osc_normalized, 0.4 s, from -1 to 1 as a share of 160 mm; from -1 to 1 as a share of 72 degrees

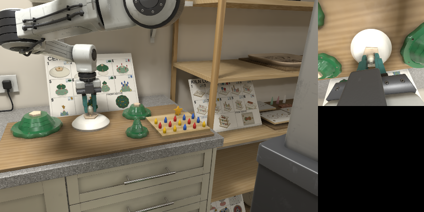R 822 14 83, -1 -1 -100, 17 99 -1, 24. Base. Camera -157 291 450, 80 -50 -34, -52 -85 2

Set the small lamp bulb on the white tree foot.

[0.002, -0.001, 0.000, 0.001, -0.003, 0.000, 0.26, 0.000, 0.000, 0.000]
